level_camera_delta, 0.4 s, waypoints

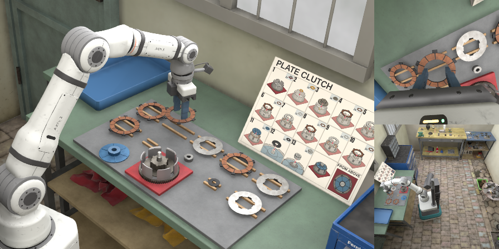R 30 1085 1569, 0 100 0, 44 0 -90, 43. Base. Camera 1176, 3 59 81, 100 -5 0

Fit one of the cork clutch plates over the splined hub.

R479461425500507500502 B500500500
